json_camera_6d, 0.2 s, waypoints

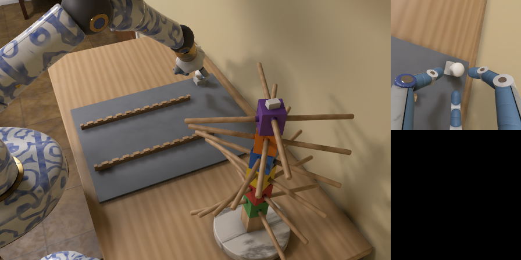R 2 -202 1269, 17 17 97, 94 -32 -11, 49, tips 0 -32 147, 28 16 147, -28 16 147. Base. Camera 807, 0 -73 -68
{"arm": {"position": [0.002, -0.202, 1.269], "rotation": [-0.293, -0.932, 0.212, 0.941, -0.320, -0.107], "gripper": 0.049, "thumb": [0.000, -0.032, 0.147], "index": [0.028, 0.016, 0.147], "middle": [-0.028, 0.016, 0.147]}, "base": [0.000, 0.000, 0.000]}

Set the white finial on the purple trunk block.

{"arm": {"position": [0.005, -0.201, 1.277], "rotation": [-0.299, -0.931, 0.210, 0.940, -0.325, -0.101], "gripper": 0.049, "thumb": [0.000, -0.033, 0.147], "index": [0.028, 0.017, 0.147], "middle": [-0.028, 0.016, 0.147]}, "base": [0.000, 0.000, 0.000]}
